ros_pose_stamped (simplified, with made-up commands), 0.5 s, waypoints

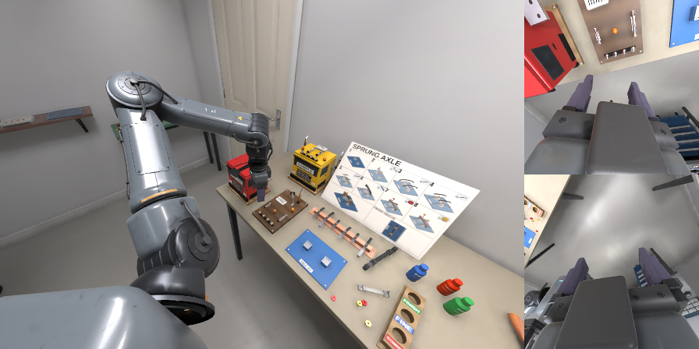R 420 -375 629, 0 0 -100, 0 -100 0, 94. L 196 584 179, 0 0 -100, 17 -99 0, 66. Base. Head 85 39. Camera 167 85 679, 7 77 -63, 100 -9 0
right_pose: {position: {x: 0.4196, y: -0.3754, z: 0.6293}, orientation: {x: 1.000, y: 0.000, z: 0.000, w: 0.000}}
right_gripper: {position: 0.0940}
left_pose: {position: {x: 0.1963, y: 0.5844, z: 0.1785}, orientation: {x: 0.996, y: 0.086, z: 0.000, w: 0.000}}
left_gripper: {position: 0.0657}
base: {forward: 0.0000, left: 0.0000, turn_left: 0.000}
head: {pan: 1.484, tilt: 0.686}

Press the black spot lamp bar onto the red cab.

left_pose: {position: {x: 0.2142, y: 0.5764, z: 0.1187}, orientation: {x: 0.962, y: -0.274, z: -0.001, w: 0.000}}
left_gripper: {position: 0.0248}
base: {forward: -0.0001, left: 0.0001, turn_left: 0.000}
